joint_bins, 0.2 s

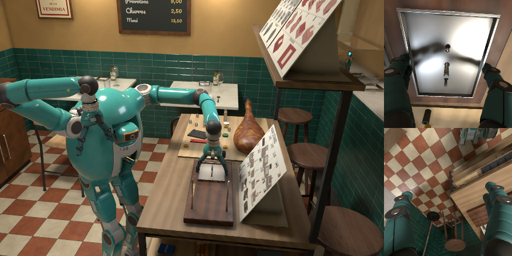R joints 15 130 23 113 137 -94 -53, 301 -321 1194, 0 0 -100, 0 100 0, 126, tips 0 -75 146, 12 74 147, -12 74 147. L joints 96 47 -82 78 -84 81 -101, 550 149 926, 0 0 -100, -87 -49 0, 126, tips 0 70 146, 12 -74 147, -12 -74 147. Torso joints 473. Base. Camera 1212 -988 1767, -51 75 -42, 82 57 1

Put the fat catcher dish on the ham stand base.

128 128 128 128 128 128 128 255 128 128 128 128 128 128 128 128 128 128 127 127 126 128 130 127 255 128 133 127 128 124 126 128 124 126 128 128 128 128
